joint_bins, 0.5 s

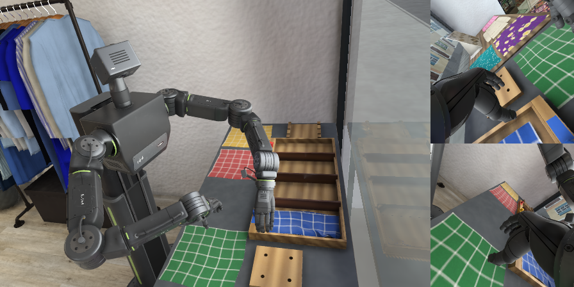R joints 54 48 -67 110 101 -64 -55, 403 -72 115, -4 13 -99, -25 96 13, 56, tips 13 5 105, 18 73 106, 3 73 105, -11 74 102, -24 75 91. L joints 79 21 -93 73 99 -46 -30, 572 -14 104, 0 0 -100, -25 97 0, 56, tips 12 -5 105, 18 -73 106, 3 -74 105, -11 -73 102, -23 -75 92. Torso joints 741. Base. Camera 903 -674 844, -50 71 -49, 86 49 -15

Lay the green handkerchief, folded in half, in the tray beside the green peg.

129 125 127 126 127 127 130 177 128 128 128 128 128 128 128 128 128 128 128 128 128 128 128 127 129 129 127 130 128 125 178 128 128 128 128 128 128 128 128 128 128 128 128 128 128 128 128 89 48 129
